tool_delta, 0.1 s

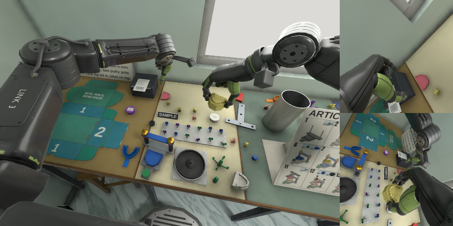R 147 333 330, 1 100 -1, -80 1 60, 46, tips 16 14 124, 24 75 125, 5 76 125, -10 43 56, -22 42 51. L -29 424 572, -24 97 7, -22 2 -97, 42, tips 15 -7 125, 15 -86 126, 6 -43 74, -10 -40 66, -22 -40 59. Base. Camera 560, 0 77 64, 100 0 0

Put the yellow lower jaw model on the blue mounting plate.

R500500500500500500485t500512499i500495499m501494499r500500500l500500500 L501500503t500500500i500500500m500500500r500500500l500500500 B500500500
